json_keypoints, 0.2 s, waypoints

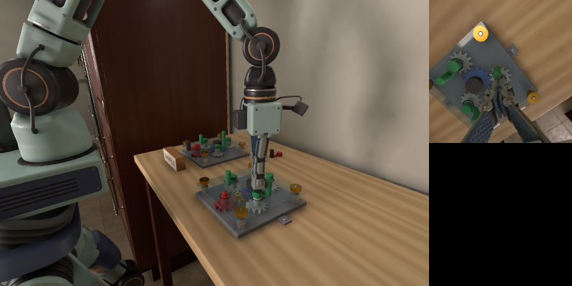R 389 -262 84, 0 0 -100, -47 -88 0, 0. Base. Camera 61 -583 332, 52 79 -32, 82 -56 -4
{"arm": {"points": [388.6, -262.0, 203.7, 393.3, -253.6, 83.7, 383.9, -271.3, 83.8]}, "base": [0.0, 0.0, 0.000]}

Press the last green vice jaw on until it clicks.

{"arm": {"points": [388.7, -262.1, 201.2, 393.3, -253.6, 81.2, 383.9, -271.3, 81.3]}, "base": [0.0, 0.1, 0.000]}
